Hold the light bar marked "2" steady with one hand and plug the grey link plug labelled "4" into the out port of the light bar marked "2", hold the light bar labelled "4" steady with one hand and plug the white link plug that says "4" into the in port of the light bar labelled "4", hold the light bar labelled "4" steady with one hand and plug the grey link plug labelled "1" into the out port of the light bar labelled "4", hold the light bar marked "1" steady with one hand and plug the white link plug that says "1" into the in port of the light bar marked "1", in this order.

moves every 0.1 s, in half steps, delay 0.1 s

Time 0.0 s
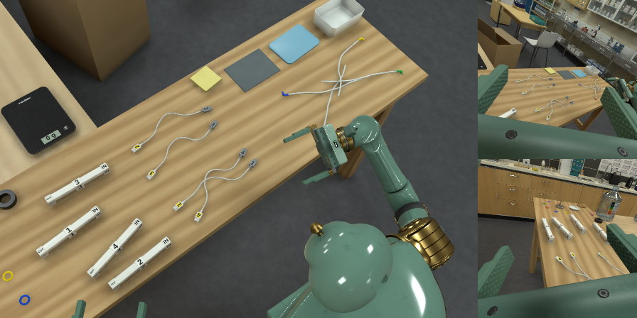C562 R554791407411506455456458580110e643828387 L457746306507507600598481495110e471811238

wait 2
L499500504499502502500
L499502512498506503500e491496508
L495506519496510505500e485496516
L493508528495512506500e481494521
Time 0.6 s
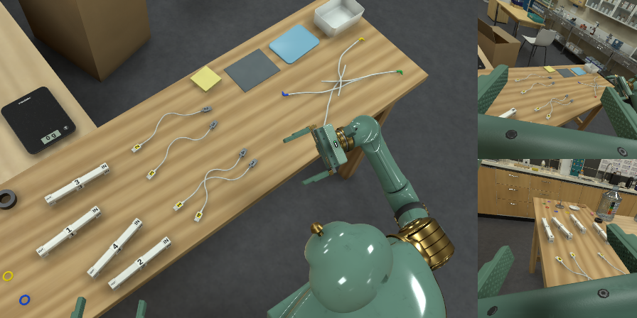C562 R554791407411507455456458580110e643828387 L456747308510508599598483492110e470810238

L492512537494516508500e477490523
R501498498 L493514545491520511500e472486526
L493518551490522513500e469482529
L494522556489522514500e468478531
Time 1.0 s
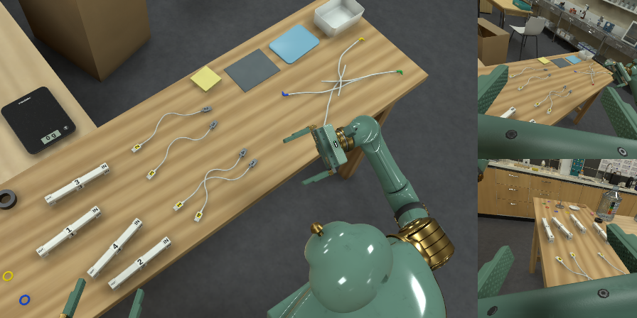C562 R554791407411507455456458580110e643828387 L455750316522514597597488480110e465808243

L494528559486524517500e467474532
L495532562484526518500e466468534
L495536562482526519500e466464534
L494542559481526521500e468462531
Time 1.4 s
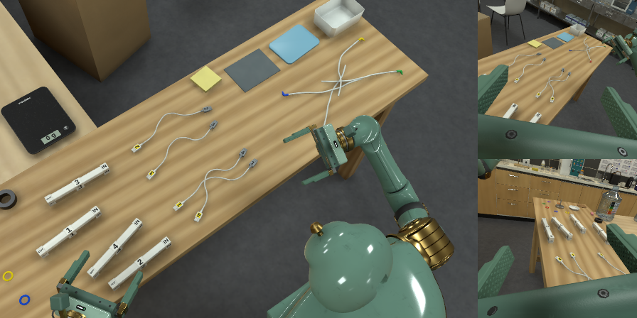C562 R554791407411507455456458580110e643828387 L454755328535525590593496465110e458803250

L494548553480526522500e471460528
L490550545480524522500e475458526
L488554539478522521500e478460521
L482556529478520518500
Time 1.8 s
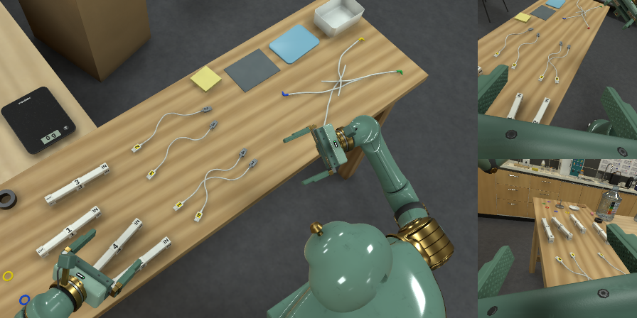C562 R554791407411507455456458580110e643828387 L452766340547546575584504445110e452794256

L480556520478518518500
L474554510479516517500
L473552502480514515500
L472548493483512512500e493468499
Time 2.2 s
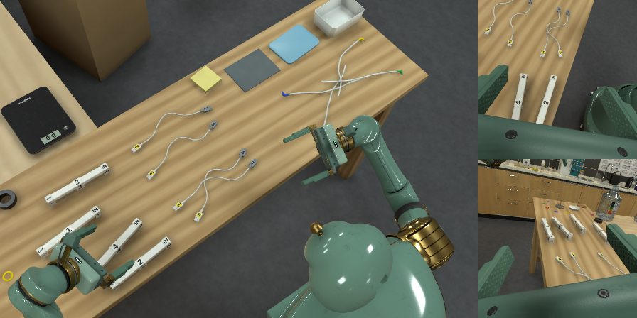C562 R554791407411506455456458580110e643828387 L447778344550563560575504434110e448786259

L473542489484510510500e494468495
L476536486485508509500e495472496
L477530487488506509500e497480498
L481522488491504505500e498482496
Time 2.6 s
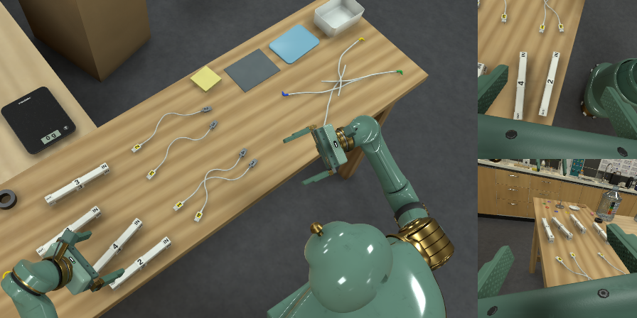C562 R554791407411506455456458580110e643828387 L442787342549572549569501428110e447780259

L486516489492502504500e500490497
L492508491
L498504496
hold
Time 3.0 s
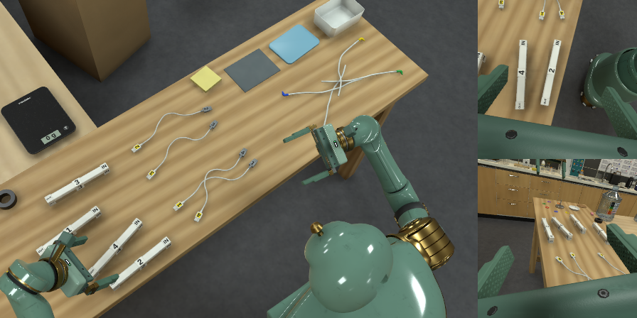C562 R554791407411507455456458580110e643828387 L439790340548575545568500427110e446777259

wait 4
L501498498
hold
hold
R514498518501500493500 L500498500499500502460
R528498539500502484500 L500498500499502502460
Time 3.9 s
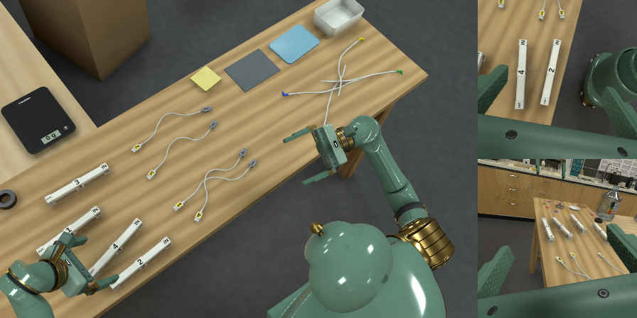C562 R554791407411507455456458580110e643828387 L439790340548575545568500427110e446777258

R541496561499502476500 L502498501500502500460
R548496571499500469500 L503500500500500500468
R553496578500500464500e533422562
R553496578500500464460
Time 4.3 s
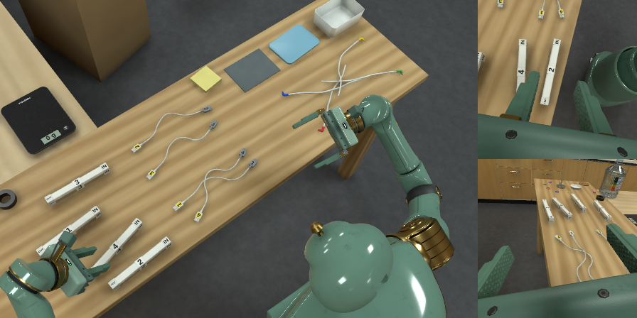C562 R562791420414524455449468580110e649817397 L440790340548576544568500426042e446777259

R553496578502498466460
R555496576503498467460
R555496576504498465472
R553496575504496465500
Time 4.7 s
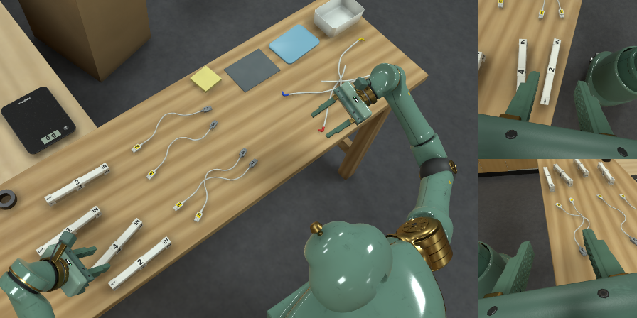C562 R574790437423544454442481579045e654799408 L440790340548576544568500426042e446777259

R553496575504494465500
R550498572506494467500
R547498567506494469500
R541498558507494472500
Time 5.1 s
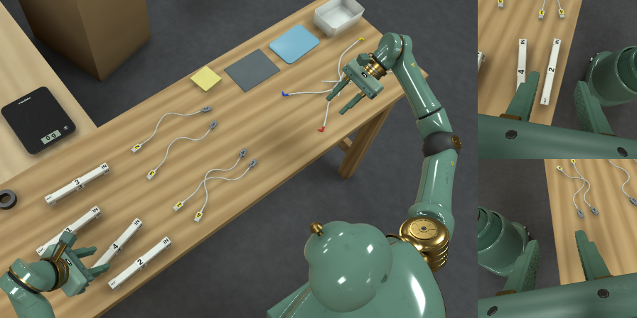C562 R584790453438563453435493576042e650780416 L440790340548576544568500426042e446777259

R531498545506494479500
R519498530504496485500
R509500515503498490500
hold
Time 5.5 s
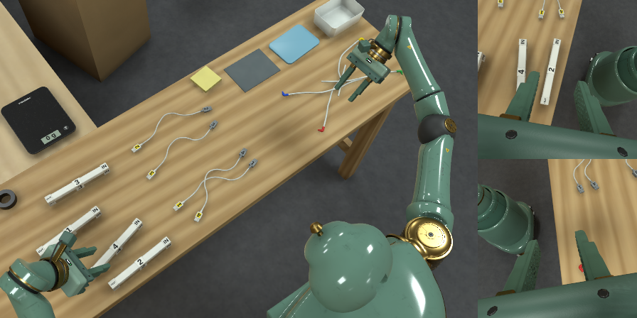C562 R591789462448571453432500574042e643767421 L440790340548576544568500426042e446777259

hold
hold
hold
R500504500 L500502500
R500512500e504502501 L500512500e498504496
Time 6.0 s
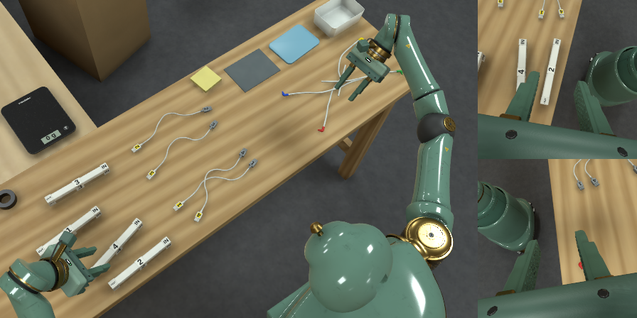C562 R590789462450573453432500574042e642766421 L440790340548576544568500426042e446777259

R500524500e510514503 L500524500e497514495
R499536502e512530504 L499536502e495526493
R499546502e512542507 L499544502e495534493
R500554500e513548506 L500554500e496538492
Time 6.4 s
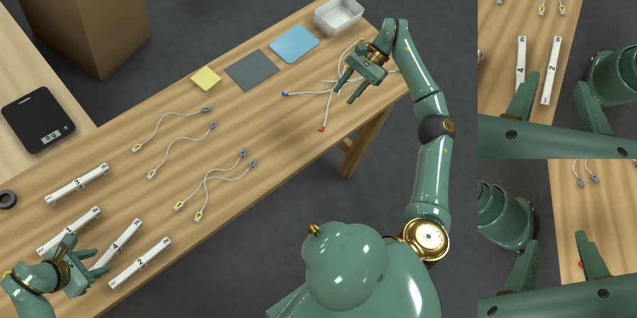C562 R590794462450573453432501573042e643770421 L439795341548576544568500426042e446780258

R500548500e512544504 L501550498e498536493
R501540498e509538505 L501540498e495532496
R500532500e508534506 L500530500e496528499
R500532500e508536506 L500532500e494528498
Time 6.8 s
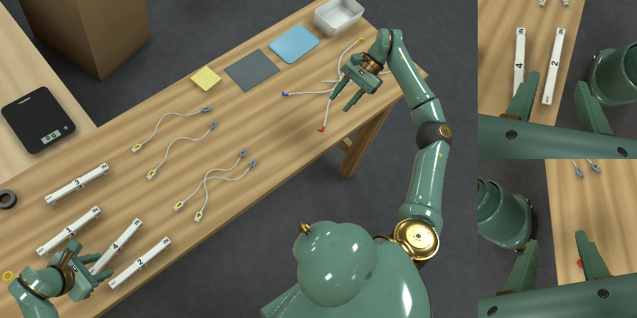C562 R590805462450573453432501573042e646779422 L439805341548576544568500426042e445788256

R500536500e508540506 L500538500e495532496
R501534498e508540506 L500536500498500499500e495532496
R501534498498500499500e508538506 L501534498e495530496
R501542498e508544506 L501540498e497534495
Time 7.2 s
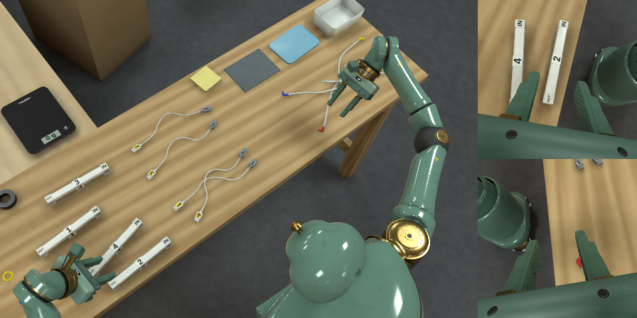C562 R590812462450573453432501573042e648787423 L439813341548576544568499427042e444794256

R500542500e509546505 L500542500e497534495
R500540500e509546505 L500540500e497530495
R501538498e509546505 L501538498e498530493
R501538498e509546505 L501538498e498530493
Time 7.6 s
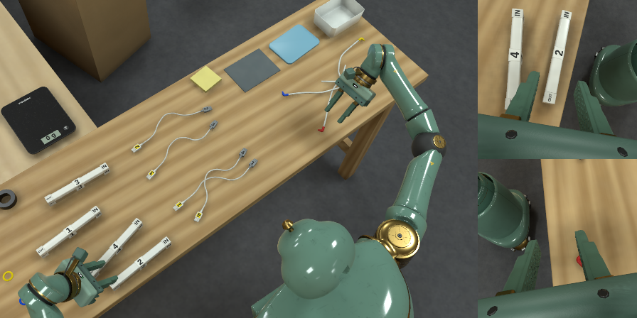C562 R590821462450573453432501573042e649796425 L439821341548576543568499427042e443801255

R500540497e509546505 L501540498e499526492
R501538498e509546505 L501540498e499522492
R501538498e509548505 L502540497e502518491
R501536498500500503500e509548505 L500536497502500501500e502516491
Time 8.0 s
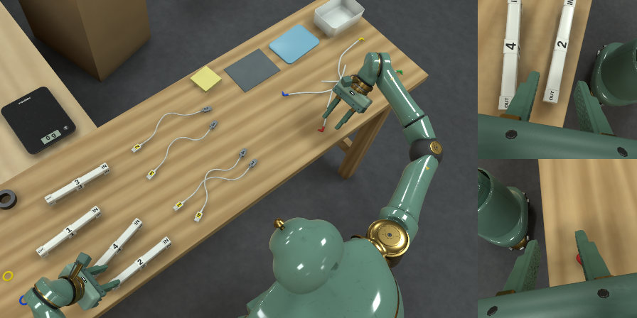C562 R590830462450573453432501573042e651806426 L439830341548576543568499426042e443806254

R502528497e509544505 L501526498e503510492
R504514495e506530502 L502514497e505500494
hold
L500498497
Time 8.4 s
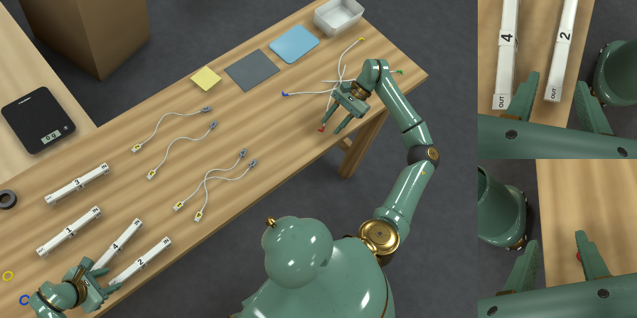C562 R590836462449572453432501574042e653815427 L440836341548576544568499427042e444808252

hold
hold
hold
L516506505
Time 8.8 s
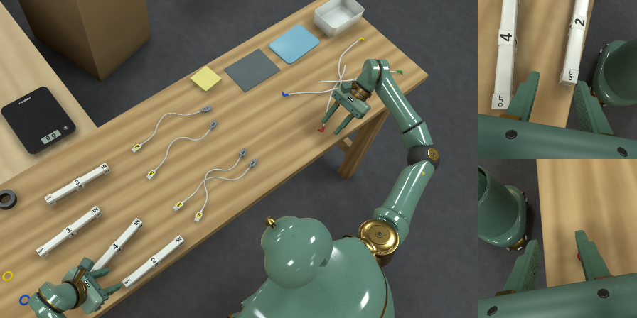C562 R590836462449572453432500573042e653815427 L439836340548576544568500427042e444808252

L533512510503500500500
L544518515
R501498498 L544520515
L540528514500502500500
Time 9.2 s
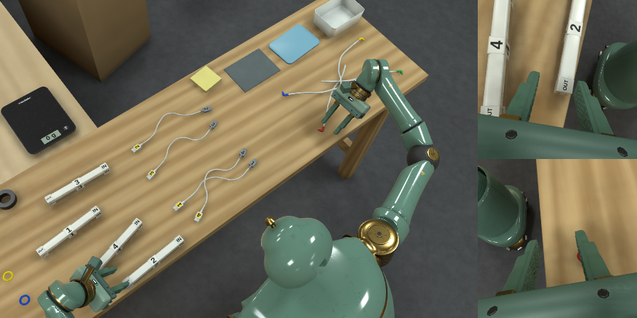C562 R590836462449572453432501573042e653815427 L445838342548575545568500427042e445806251

L531534512
L521534506
L510528503
L504518501
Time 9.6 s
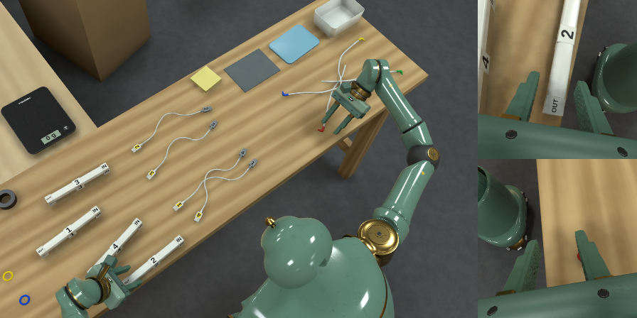C562 R590836462449572453432501573042e653815427 L452845345549575544567500426042e445806251

L504510501
hold
hold
hold
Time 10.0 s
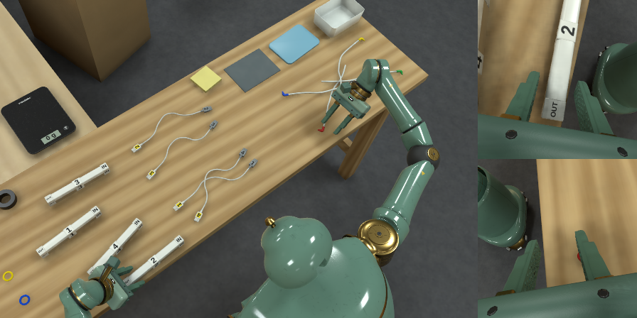C562 R590836462449572453432501573042e653815427 L453848345549575544567500426042e445806251

L498500499500500500460
L498500499500500500460
L500500500500500500475
hold
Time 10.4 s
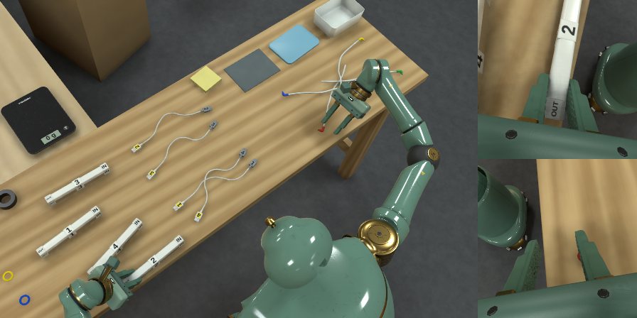C562 R591836462449572453432501573042e653815427 L452848345549575544567500426022e445806251

L501496498
L501492498
L501486498
L500484500
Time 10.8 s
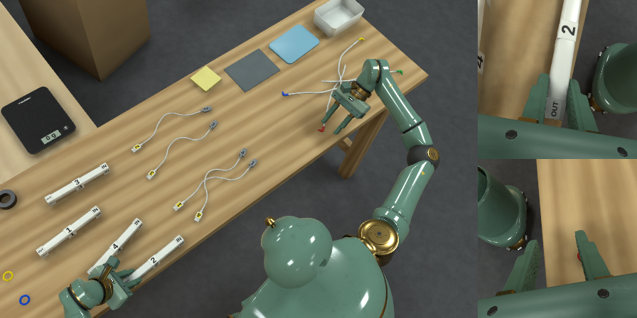C562 R590836462449572453432501573042e653815427 L453847345548576544567500426022e445806251

L500486500
hold
hold
L501498498
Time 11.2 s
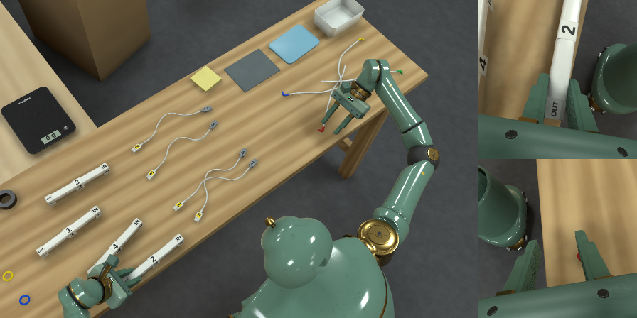C562 R590836462449572453432501573042e653815427 L452845345548576544567500426022e445806251

hold
L509494507
L526484523503498500500
R500500500 L546480541501496498500
L567486557501494498500
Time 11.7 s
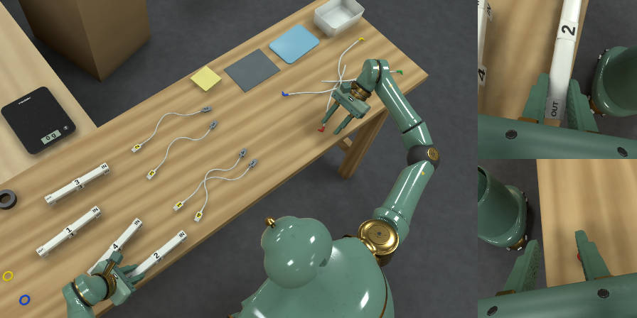C562 R590836462449572453432501573042e653815427 L456843348548575545568501427022e444809252

L559494554501494498500
L532494530
R501498498502500501500 L509496507
hold
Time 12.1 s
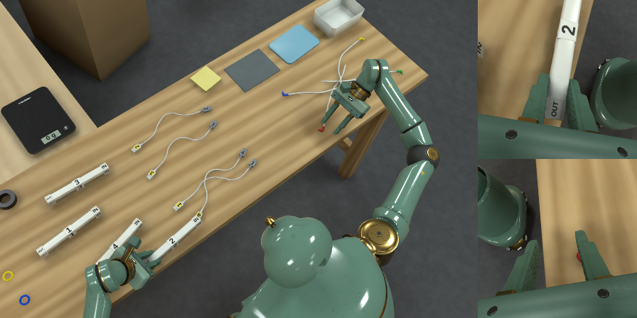C562 R590836462449572453432501573042e653815427 L465841357547575546570500429022e439823262

hold
hold
hold
Le501484493
Le501472493
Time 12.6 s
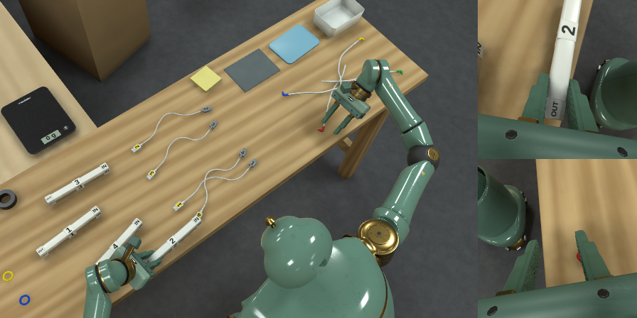C562 R590836462449572453432500573042e653815426 L465842357547575546570500429022e439823262

L500498497e502470491
Le502476491
Le502480494
hold
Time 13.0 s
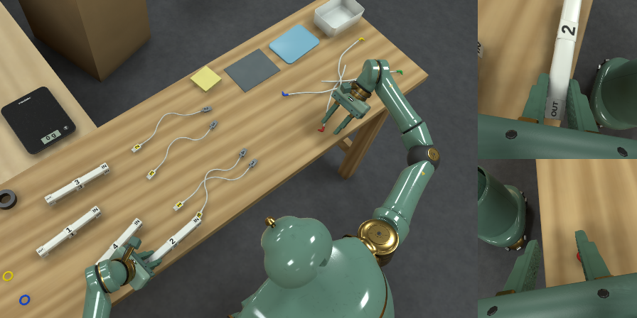C562 R590836462449572453432500573042e653815426 L465842357547575546570500429022e439817261

Le501484493
hold
Le499486494
hold
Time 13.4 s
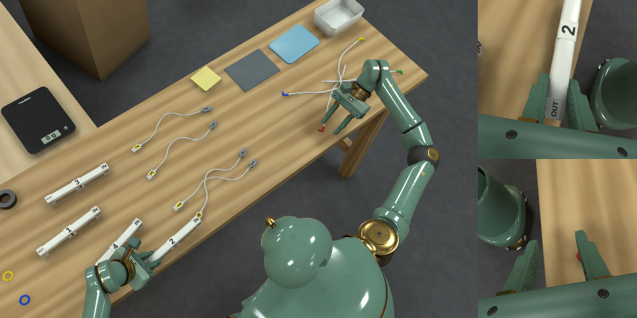C562 R590836462449572453432500573042e653815426 L465842357547575546570500429022e439814260

hold
Le498492499
hold
hold
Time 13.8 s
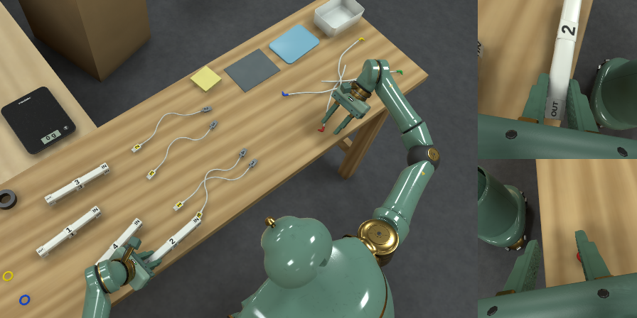C562 R590836462449572453432500573042e653815426 L465842357547575546570500429022e439813259

hold
hold
L532498530500496500500
L564496561500492500500
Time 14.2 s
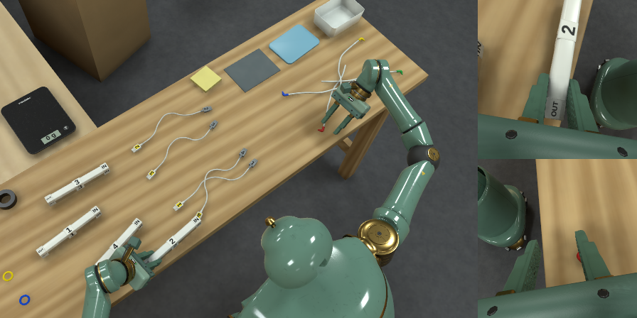C562 R590836462449572453432500573042e653815426 L466842357547575546570500429022e439812259

L583496575502492501500e472498587
L584496574502492501500
L583496573503494500500
L584498574501494498500
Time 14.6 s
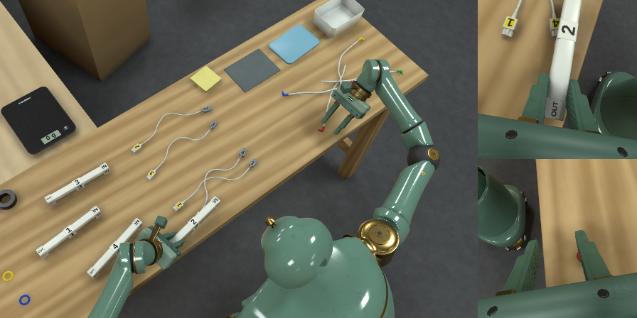C562 R590836462449572453432500573042e653815426 L482841372543576548574500433022e434812276

L583498575501492498500
L584498574503492500500
L583496573503492500500
L583496573503494500500e524484618
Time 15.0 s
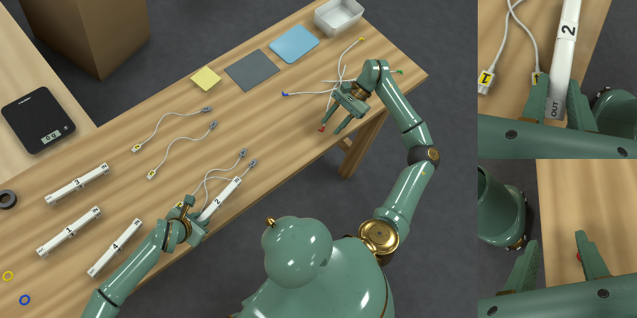C562 R590836462449572453432500573042e653815426 L499842388541576551577500437022e433813300

L583496575503494500500e533484617
L583496575503492500500
L583496573501492498500
L583496573501492498500
